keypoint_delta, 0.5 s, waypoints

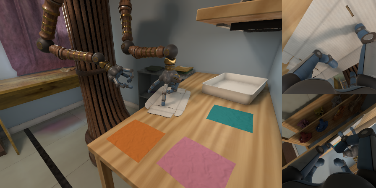R -82 300 833, 74 64 -22, 61 -77 -19, 15, tips 0 0 179, 34 0 132, 0 35 132, -34 0 132. L 170 361 781, 1 100 1, -46 1 -89, 195, tips 0 112 177, -22 0 138, -1 -106 179, -140 0 161. Base. Camera 1178, -1 40 92, 100 4 0

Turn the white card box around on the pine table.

R500500500503497499497504501t500501499i500500500m500500500r500500500 L500502501474499513524503483t500500501i501500500m504501499r500500500 B500500500
